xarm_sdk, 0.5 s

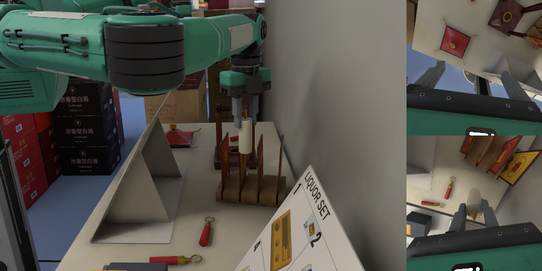R 574 -259 258, -1 0 -100, 97 25 -1, 30. L 508 214 398, 0 0 -100, 0 -100 0, 110. Base. Camera 321 -1038 528, 18 92 -35, 98 -20 -4
right.set_servo_cartesian([573.9, -258.8, 258.2, -179.7, 0.1, 104.2])
right.set_gripper_position(234)
left.set_servo_cartesian([508.0, 213.8, 398.4, 180.0, 0.1, -0.1])
left.set_gripper_position(850)
base.move(0.0, 0.0, 0.0)

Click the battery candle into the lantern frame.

right.set_servo_cartesian([606.0, -117.8, 280.8, -180.3, 0.3, 90.5])
right.set_gripper_position(0)
left.set_servo_cartesian([508.3, 214.8, 398.0, 179.9, 0.0, -0.1])
base.move(-0.1, -0.1, 0.0)
